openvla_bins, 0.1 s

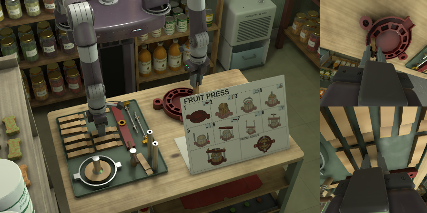R -240 99 1728, 0 71 70, -34 -66 67, 23. L 152 -102 1807, 0 72 70, -85 37 -38, 20. Base. Camera 2173, 1 -72 -69

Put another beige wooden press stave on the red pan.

128 127 128 128 128 128 0 128 127 128 128 128 128 54 128 128 128
